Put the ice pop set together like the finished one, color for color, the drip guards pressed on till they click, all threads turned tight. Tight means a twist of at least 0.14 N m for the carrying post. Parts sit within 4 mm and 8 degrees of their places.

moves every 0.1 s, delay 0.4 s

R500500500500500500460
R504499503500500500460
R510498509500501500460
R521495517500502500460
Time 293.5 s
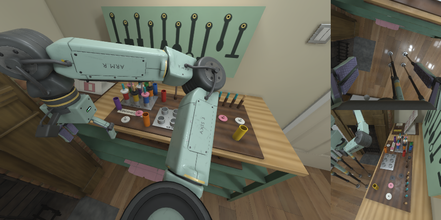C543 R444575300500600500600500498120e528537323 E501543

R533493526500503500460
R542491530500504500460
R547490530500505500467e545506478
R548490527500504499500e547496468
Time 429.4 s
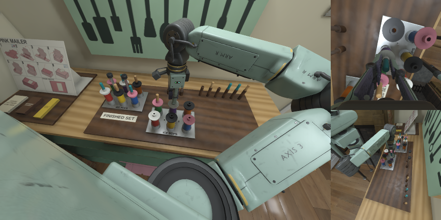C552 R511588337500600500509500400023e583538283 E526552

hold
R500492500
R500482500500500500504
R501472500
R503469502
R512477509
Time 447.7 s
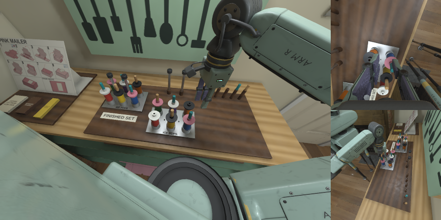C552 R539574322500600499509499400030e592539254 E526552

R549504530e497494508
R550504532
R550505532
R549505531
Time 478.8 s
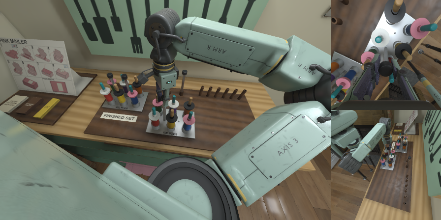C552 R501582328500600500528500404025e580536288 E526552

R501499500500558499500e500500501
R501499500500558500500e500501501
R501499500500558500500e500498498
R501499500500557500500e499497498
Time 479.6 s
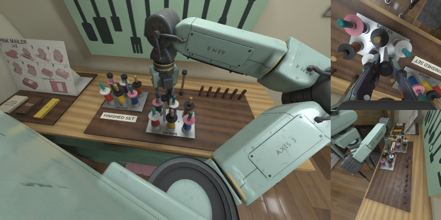C552 R501582328500600500402500481025e580536288 E526552

R501499500500558500500e499499500
R501499500500557500500e498491494
R500499500500557500500e498491494
R500499500500555500500e497487491
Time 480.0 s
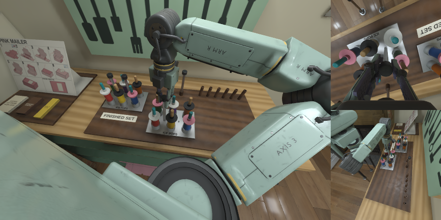C552 R501582328500600500419500559025e580536288 E526552

R501499500500535500500
hold
hold
hold
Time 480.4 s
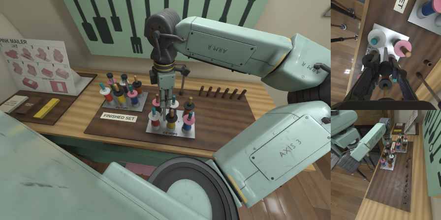C552 R501582328500600500489500599025e580534286 E526552

R500499500500497500511
R500499500500491500500
R500499500500472500500e503517513
R500500500500454500500
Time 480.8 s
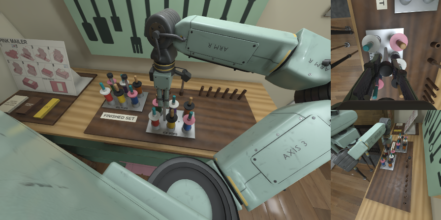C552 R501582328500600500520500598025e579531284 E526552

R500501500500444500500e503535524
R500501500500442499500e501530521
R500500500500443499500e499515512
R500500500500443500500e499501502
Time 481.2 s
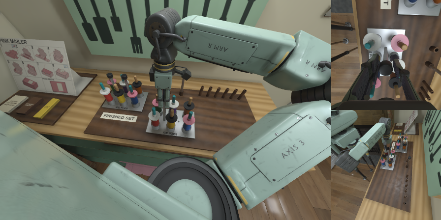C552 R501582328500600500503500600036e580534286 E526552

R500500500500443500500e500497498
R500500500500442500500e500499499
R500500500500442500500e499501501
R500500500500442500500e500498499
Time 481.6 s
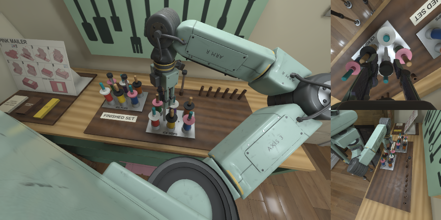C552 R501582328500600500430500571036e581545294 E526552

R500500500500443500500e500503502
R500500500500442500500e500505503
R500500500500443500500e500500500
R500500500500442500500e500497498
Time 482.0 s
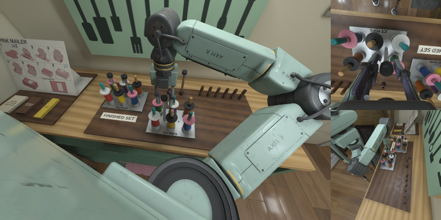C552 R501582328500600500400500496036e581545293 E526552

R500500500500443500500e500499499
R500500500499442500500e500501501
R500500500499442500500e500498499
R500500500500443500500e500497498
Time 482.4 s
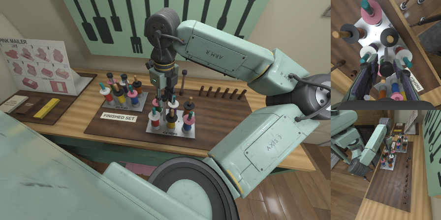C552 R501582328500600500436500424036e581545294 E526552

R500500500500444500500e500500500
R500499500500444500500e500501501
R500500500500442500500e500498499
R500500500500442500500e500502501
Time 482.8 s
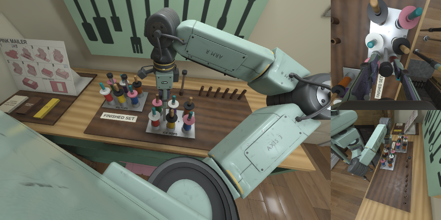C552 R501582328500600499513499401036e581545294 E526552

R500500500500443500500e500505503
R500500500500442500500e500502501
R500500500500443500500e500497498
R500500500499447500464e500500500
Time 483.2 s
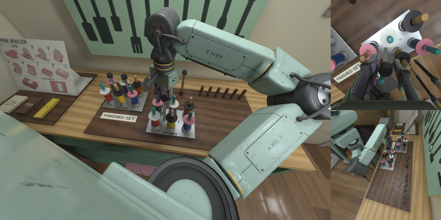C552 R501582328500600500582500442036e581544293 E526552

R500500500499468500500
R500500500500495500500
R500500500501525500500
R500500500500546500500e500472481
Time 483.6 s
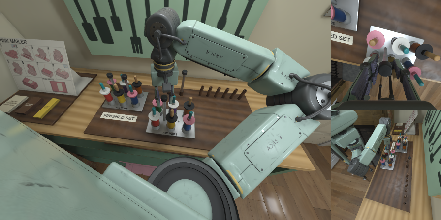C552 R501582328500600500598500520036e581545294 E526552

R501500500500556500500e498470480
R501500501500557500500e498482488
R501500501500558499500e499495497
R501500501500558499500e499500501
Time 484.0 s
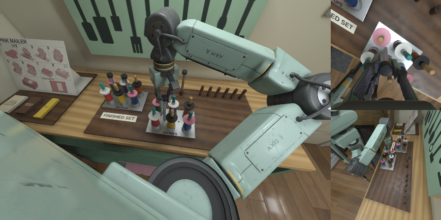C552 R501581328500600500594500534026e581544293 E526552

R501500500500558499500e500499499
R501500500500559499500e499497499
R501500500500559499500e500499500
R501500500500558500500e500501501
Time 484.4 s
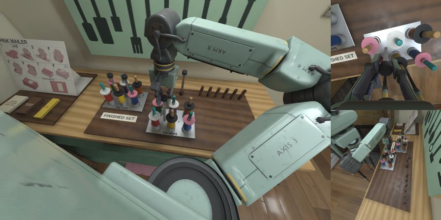C552 R501582328500600500589500455025e580536288 E526552

R501500500500558500500e500499499
R501500500500558500500e499498499
R501500500500559500500e500501501
R501500500500558500500e501505503
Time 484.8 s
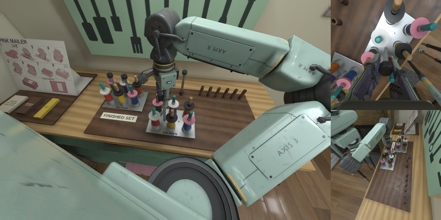C552 R501582328500600500527500404025e580536287 E526552

R501500500500558500500e501505503
R501499500500557500500e500501500
R501499500500557500500e500499499
R501499500500558500500e500501500
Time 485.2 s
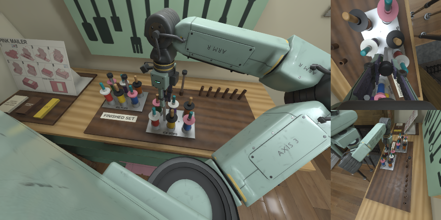C552 R501582328500600500447500415025e580535287 E526552

R501499500500557500500e500501501
R501499500500558500500e500499499
R501499500500557500500e500497498
R501499500500558500500e500500500
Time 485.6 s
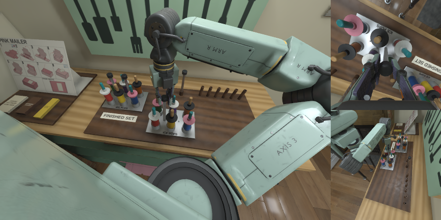C552 R501582328500600500402500482025e580536288 E526552

R501499500500557500500e500501501
R501499500500558500500e499495496
R501499500500558500500e496482487
R500499500500555500500e497486490
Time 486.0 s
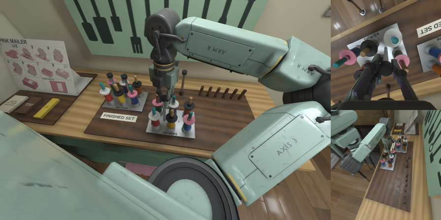C552 R501582328500600500420500560025e580536288 E526552

R500499500500534499500e499496498
R500499500500513500500
R501499500500502500500
hold
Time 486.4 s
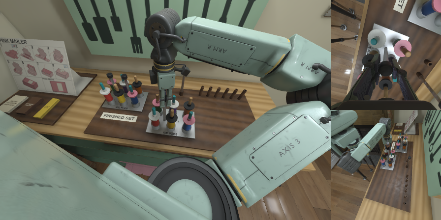C552 R501582328500600500490500600025e580533285 E526552

R500499500500500500511
R500499500500497500500
R500499500500491500500
R500500500500473500500
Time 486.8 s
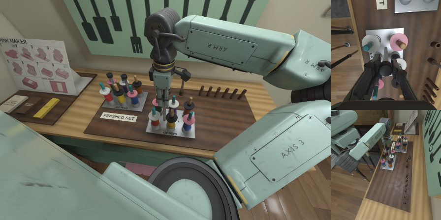C552 R501582328500600500520500598025e579532285 E526552

R500500500500455500500e504528519
R500501500500445500500
R500501500500443500500e501524517
R500500500500442500500e500512509
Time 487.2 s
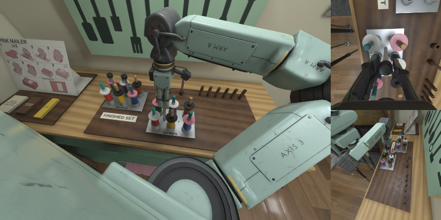C552 R501581328500600500515500599036e579533285 E526552

R500499500500443500500e499503503
R500500500500443500500e499498499
R500500500500442500500e500497498
R500500500500442500500e500499500
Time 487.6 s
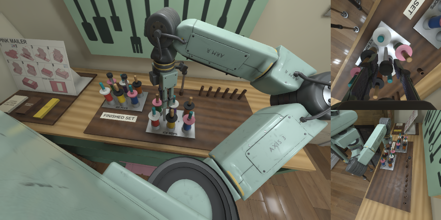C552 R501582328500600500446500584036e581544293 E526552

R500500500500442500500e500501501
R500500500500443500500e500498499
R500500500500442500500e500502501
R500500500500443500500e500503502
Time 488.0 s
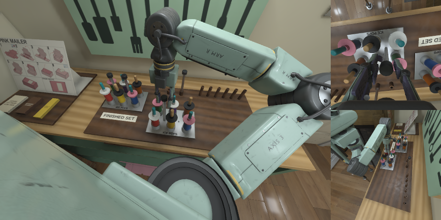C552 R501582328500600500401500517036e581544293 E526552

R500500500500442500500e500500500
R500500500500443500500e500498499
R500500500500443500500e500500500
R500500500500442500500e500502501
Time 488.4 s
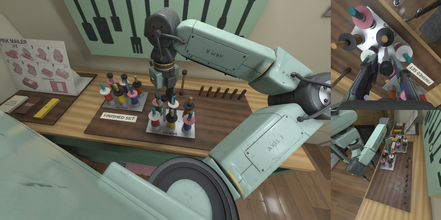C552 R501582328500600500421500439036e581545294 E526552

R500500500500443500500e500499499
R500500500500443500500e500497498
R500500500499443500500e500499500
R500500500499443500500e500501501
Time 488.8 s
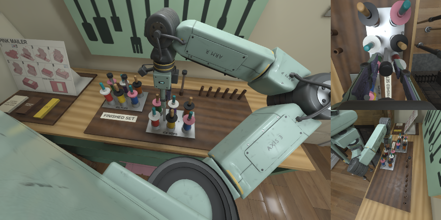C552 R501582328500600500492500400036e581545294 E526552

R500500500500442500500e500499499
R500500500500442500500e501497497
R500500500500443500500e500503502
R500500500500442500500e500503502
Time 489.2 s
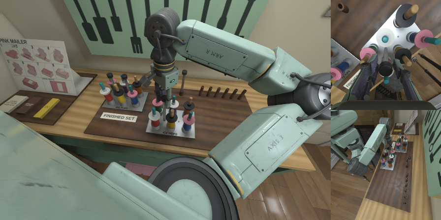C552 R501582328500600500568500427036e581545294 E526552

R500500500500447500464e500502501
R500500500500468500500e500498499
R500500500500496500500
R500500500500525500500
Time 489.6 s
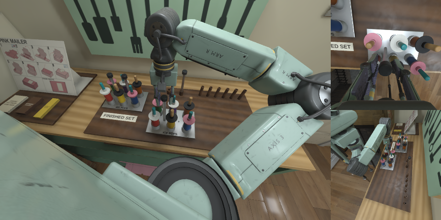C552 R501582328500600500600500501036e581545294 E526552

R501500500500546500500e499473481
R501500500500556500500e497476484
R501500500500558500500e498487491
R501500501500558500500e499495497
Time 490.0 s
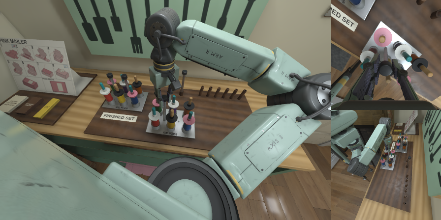C552 R501582328500600500589500545026e581544293 E526552

R501500500500558500500e500500500
R501500500500557500500e500502501
R501500500500558500500e499499499
R501500500500558500500e499498499
